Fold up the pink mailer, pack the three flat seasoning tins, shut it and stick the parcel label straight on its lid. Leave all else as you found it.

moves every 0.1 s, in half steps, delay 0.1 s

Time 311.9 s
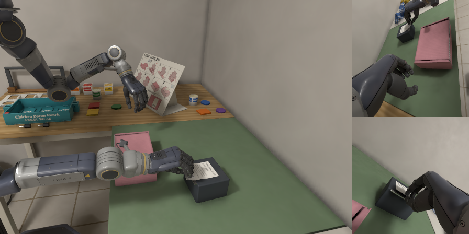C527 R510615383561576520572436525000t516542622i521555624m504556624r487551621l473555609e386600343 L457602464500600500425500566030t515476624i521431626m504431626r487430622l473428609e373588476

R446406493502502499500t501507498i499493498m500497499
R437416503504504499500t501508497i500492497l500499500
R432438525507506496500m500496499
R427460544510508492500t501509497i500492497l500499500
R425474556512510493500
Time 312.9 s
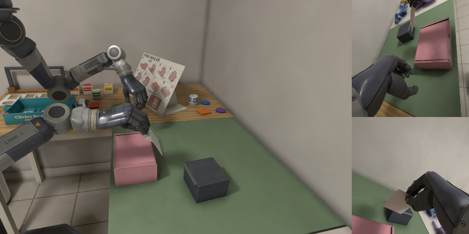C527 R475588400571566522567426504000t515542623i521553625m504554625r488550621l473552609e377599326 L456602464500600500425500566030t515476624i521431626m504431626r487430622l473428609e373588476

R437488555512510493500
R469494525
hold
R501500496500500500500
hold
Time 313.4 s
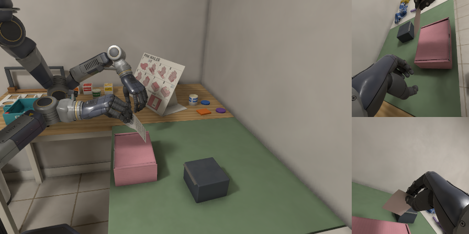C527 R462585412576561522563423493000t515542623i521552625m504554625r488550621l473552609e381600330 L456602464500600500425500566030t515476624i521431626m504431626r487430622l473428609e373588476

hold
hold
hold
R501498496
hold
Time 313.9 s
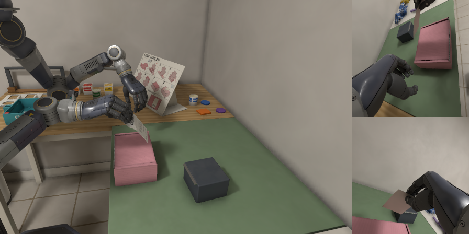C527 R462585411577561522563423493000t515542623i521552625m504554625r488550621l473552609e381600330 L456602464500600500425500566030t515476624i521431626m504431626r487430622l473428609e373588476

hold
Rm500495498l500499500
hold
R498504500499498498500 L502498492500502500500
R498526500487490486500 L515498463500510500500
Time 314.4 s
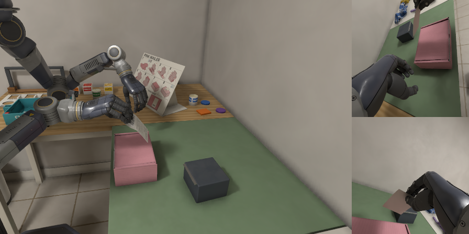C527 R463585411577561522563423493000t515542623i521552625m504554625r488550621l473551609e381600330 L456602464500600500425500566030t515476624i521431626m504431626r487430622l473428609e373588476

R500546498476482480500 L531498431500520500500
R500538498483484486500 L539498415500524500500
R499514498 L538500419500522500500e549480504
L523500450500514498500
L506498483
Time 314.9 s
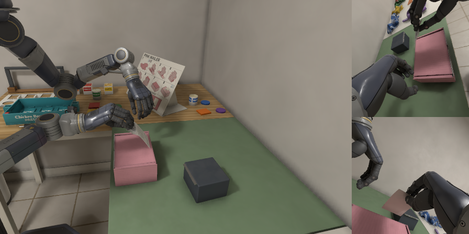C527 R463592411580555523554416508000t515542623i521552625m504553625r488550621l473551609e378599324 L465602446499600500438499579030t515476624i521431626m504431626r487430622l473428609e384584477

hold
hold
hold
hold
R500514498496496501500i500491496 L509500471500504500500
